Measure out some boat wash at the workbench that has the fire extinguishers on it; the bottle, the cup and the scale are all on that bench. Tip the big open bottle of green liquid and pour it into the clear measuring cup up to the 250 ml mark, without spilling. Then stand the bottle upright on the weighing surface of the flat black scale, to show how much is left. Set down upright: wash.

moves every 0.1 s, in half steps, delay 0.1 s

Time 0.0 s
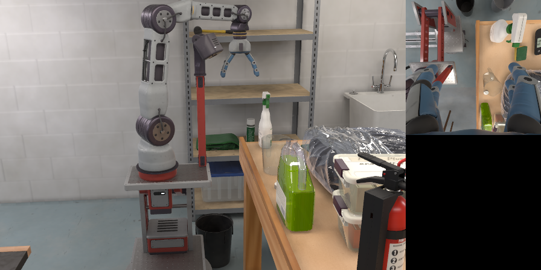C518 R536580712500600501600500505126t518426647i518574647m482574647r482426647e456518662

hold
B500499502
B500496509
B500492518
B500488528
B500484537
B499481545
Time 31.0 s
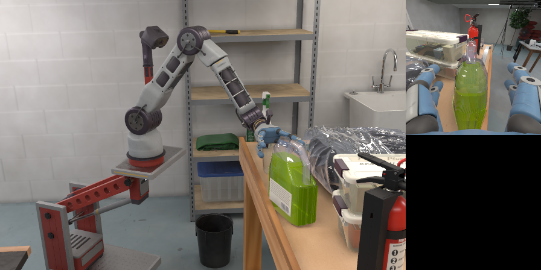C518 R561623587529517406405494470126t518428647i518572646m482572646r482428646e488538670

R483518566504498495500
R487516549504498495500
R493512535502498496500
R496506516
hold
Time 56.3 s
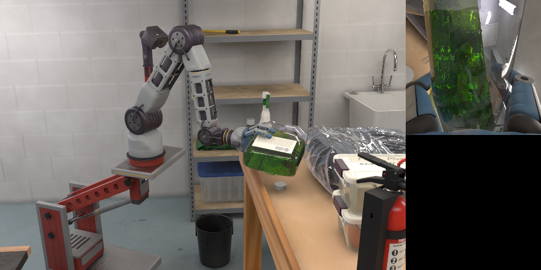C518 R557629615587500451489402481080t518445645i518541647m482538647r482443645e482538659

R502508503513500487500
R501508502512500486500
R499500503511500487500
R499496503512500488500
R499488503512500488500
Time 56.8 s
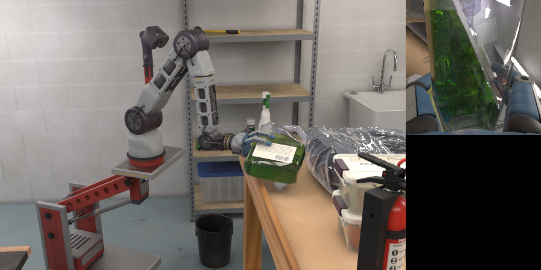C518 R558635615587500451481408466080t518445645i518541647m482538647r482443645e486542657

R500488500511500487500
R500490500506498490500
hold
hold
hold
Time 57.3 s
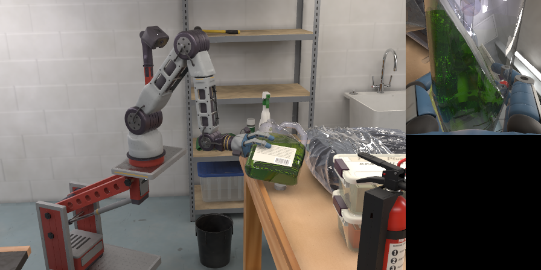C518 R558635616588500452477413457080t518445645i518541647m482538647r482443645e487542656

hold
hold
hold
hold
hold
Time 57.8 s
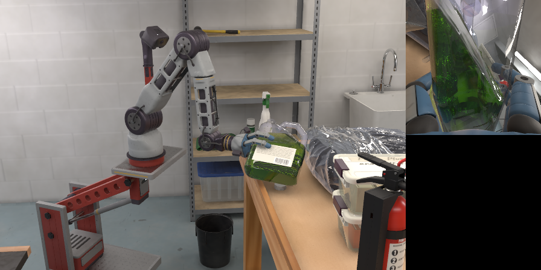C518 R558635615588500452477413457080t518445645i518541647m482539647r482443645e487542656

hold
hold
hold
hold
hold
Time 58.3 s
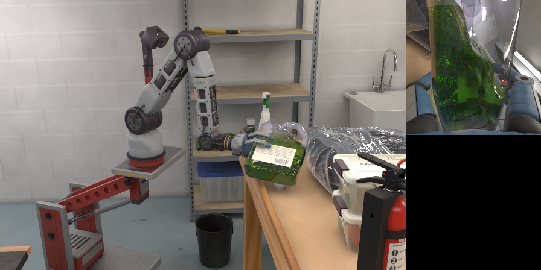C518 R558635615588500452477413457080t518445645i518541647m482539647r482443645e487542656

hold
hold
hold
hold
hold
